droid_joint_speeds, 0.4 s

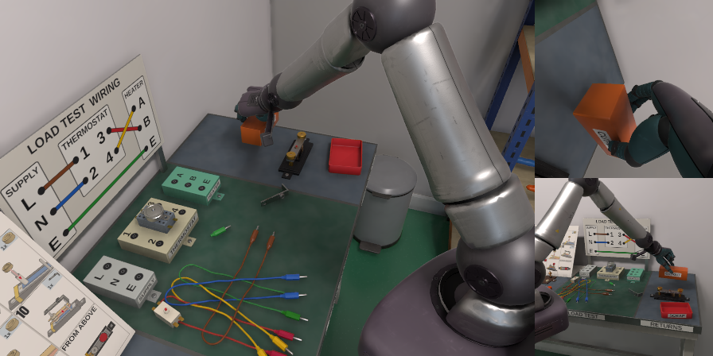R joints -4 42 -8 90 -6 -4 -40, 716 -48 108, 35 -52 -78, 83 56 0, 48, tips 15 21 124, 24 84 125, 7 84 125, -10 43 56, -22 42 51. Torso joints 640. Camera -27 422 696, 62 -40 -67, -57 -82 -4

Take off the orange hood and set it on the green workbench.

[-0.23, 0.33, -0.23, -0.30, 0.12, -0.04, 0.08, 0.65, 0.000, 0.000, 0.000, 0.000, 0.000, 0.000, 0.000, 0.000, 0.000, 0.000, 0.000, 0.000, 0.000, 0.000, 0.000, 0.000]
